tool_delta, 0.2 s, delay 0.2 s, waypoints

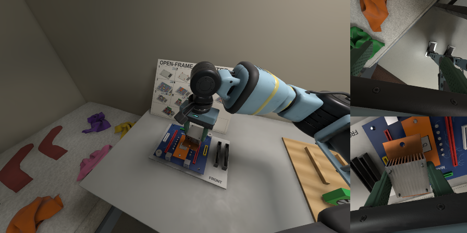R 72 330 278, 0 100 -1, -86 1 51, 55. L -491 339 54, 0 100 -1, 99 0 17, 110. Base. Camera 442, 0 66 75, 100 0 0

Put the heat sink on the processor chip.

R524533526499499484494 L500501500500501500500 B500500500
